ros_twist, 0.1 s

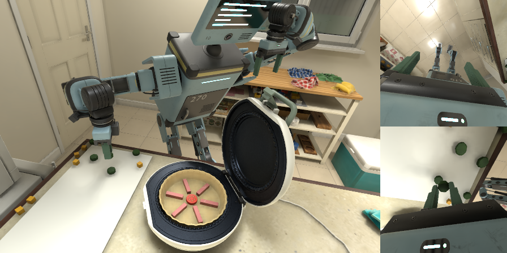R 297 -549 85, 0 0 -100, -94 34 0, 26. L 351 100 311, 0 0 -100, 0 -100 0, 110. Base. Camera 896 -635 571, -69 48 -55, 53 84 7

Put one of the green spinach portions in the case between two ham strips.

right_twist: {linear: {x: 0.189, y: 0.124, z: 0.079}, angular: {x: 0.05, y: 0.14, z: 0.64}}
right_gripper: {position: 0.025}
left_twist: {linear: {x: 0.000, y: 0.000, z: 0.000}, angular: {x: 0.00, y: 0.00, z: 0.00}}
left_gripper: {position: 0.110}
cmd_vel: {linear: {x: 0.000, y: 0.000}, angular: {z: 0.00}}
